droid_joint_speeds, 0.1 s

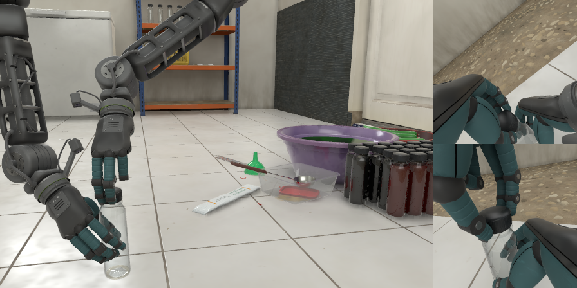R joints -5 -1 -3 23 -35 35 73, 258 -110 74, 13 68 -72, 96 -26 -7, 35, tips 14 20 124, 20 69 125, 4 71 125, -13 66 121. L joints 28 -2 -113 60 -13 -51 98, 261 -120 169, 0 1 -100, -90 43 1, 32, tips 15 -24 124, 24 -70 125, 6 -72 125, -10 -43 55. Torso joints 6. Base. Camera 890 -313 380, -81 55 -19, 56 83 0

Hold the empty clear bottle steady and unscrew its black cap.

[0.00, 0.00, 0.00, 0.00, 0.00, 0.00, 0.00, 0.79, 0.000, 0.000, 0.000, 0.000, 0.000, 0.000, 0.000, 0.000, 0.000, 0.000, 0.000, 0.000, 0.00, 0.00, 0.00, 0.00, 0.00, 0.00, 0.00, 0.83, 0.006, -0.019, -0.010, 0.006, 0.018, -0.002, -0.008, 0.011, -0.001, 0.000, 0.000, 0.000, 0.000, 0.000, 0.000, 0.00]
